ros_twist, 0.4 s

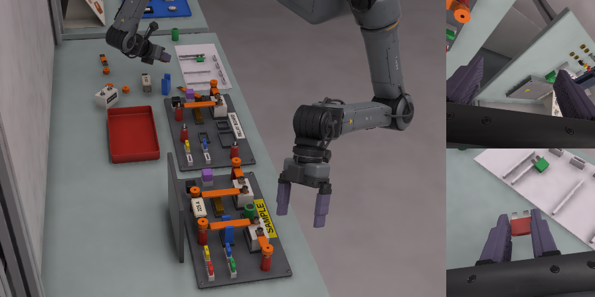R 223 -543 76, -72 -36 -60, -52 84 12, 28. L 363 505 237, 31 41 -86, -26 90 34, 94. Base. Camera 970 1166 1098, -41 -68 -61, -87 49 5

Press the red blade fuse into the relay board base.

right_twist: {linear: {x: 0.069, y: 0.216, z: 0.085}, angular: {x: 0.84, y: 0.16, z: 0.46}}
right_gripper: {position: 0.000}
left_twist: {linear: {x: 0.000, y: 0.000, z: 0.000}, angular: {x: 0.00, y: 0.00, z: 0.00}}
left_gripper: {position: 0.094}
cmd_vel: {linear: {x: 0.000, y: 0.000}, angular: {z: 0.000}}
